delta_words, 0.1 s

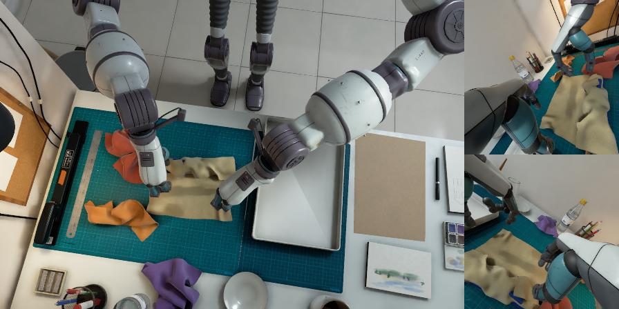R -182 953 233, 6 99 9, -3 9 -100, 42, tips 21 26 153, 30 89 155, 6 88 155. L 6 947 170, -9 99 -6, 74 11 66, 48, tips 22 -10 153, 22 -102 152, 9 -55 94. Base. Camera 1038, 1 96 29, 100 -1 0

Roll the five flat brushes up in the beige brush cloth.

R right 2 down 4 away 2 tipaway 3 cw 1 close 5t501504499i500496499m500498499 L right 5 down 6 away 20 tipaway 1 ccw 8 tipright 1 close 13t502490486i503509484m500500500 B500500500
